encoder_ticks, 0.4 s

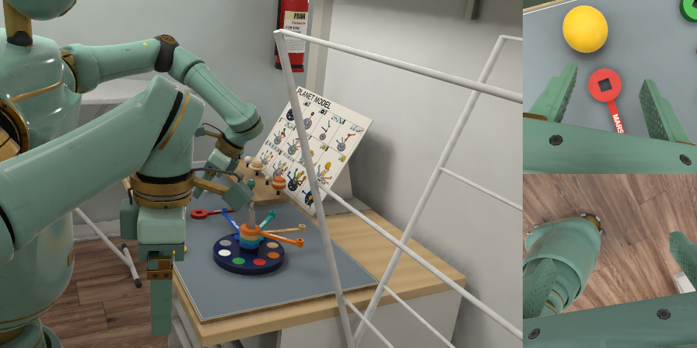R joints 139 88 -109 134 149 -128 93, 338 -366 245, 0 0 -100, 0 -100 0, 110. L joints 112 49 -124 99 145 -109 64, 409 314 89, -49 11 -86, 24 97 -1, 62. Torso joints 253. Base. Camera 353 -890 601, 16 92 -36, 99 -15 7
3625,3054,807,3575,3744,595,3102,110,3320,2603,643,3174,3693,811,2779,62,253,0,0,2048

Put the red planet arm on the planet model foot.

3627,3054,808,3575,3747,592,3105,110,3289,2608,657,3167,3668,824,2776,62,252,0,0,2048
